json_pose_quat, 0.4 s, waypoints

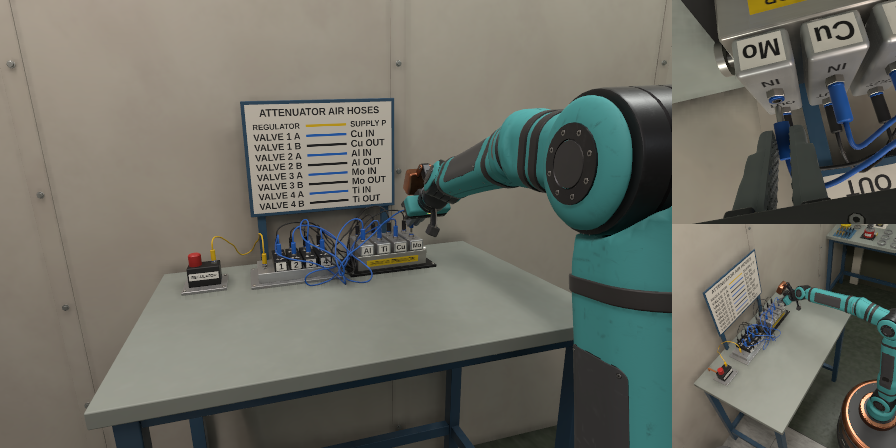R 858 -190 127, 80 -5 -59, 6 100 0, 11. Camera -80 308 380, 93 -27 -24, -29 -96 -4
{"arm": {"position": [0.858, -0.190, 0.127], "rotation": [0.451, 0.028, 0.892, -0.014], "gripper": 0.011}}

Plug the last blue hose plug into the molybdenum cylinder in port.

{"arm": {"position": [0.858, -0.190, 0.122], "gripper": 0.000}}
